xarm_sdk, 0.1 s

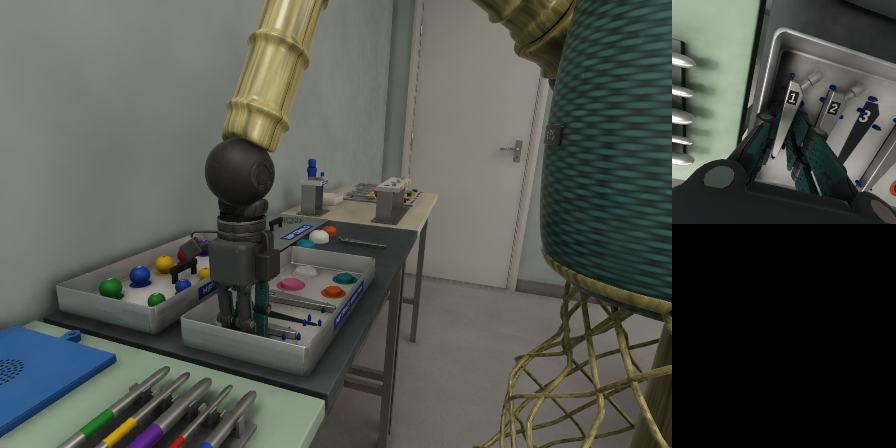R 610 147 25, -1 0 -100, -17 -99 0, 18. Base. Camera 403 613 320, 17 -95 -25, -98 -18 4
arm.set_servo_cartesian([609.9, 147.4, 24.9, 179.7, 0.3, -9.9])
arm.set_gripper_position(139)
base.move(0.0, 0.0, 0.0)

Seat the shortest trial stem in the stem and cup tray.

arm.set_servo_cartesian([610.1, 147.8, 23.8, 179.8, 0.3, -9.9])
arm.set_gripper_position(242)
